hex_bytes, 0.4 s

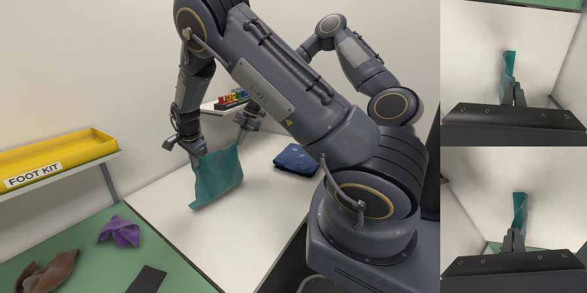R 49 347 817, -44 90 -9, 67 26 -70, 2. L -126 346 650, -5 95 30, -67 -26 70, 3. Base. Camera 563, -4 41 91, 100 9 0

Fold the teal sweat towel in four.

86F9DF9167EE80B812FFF830619925800800800FF8800800800
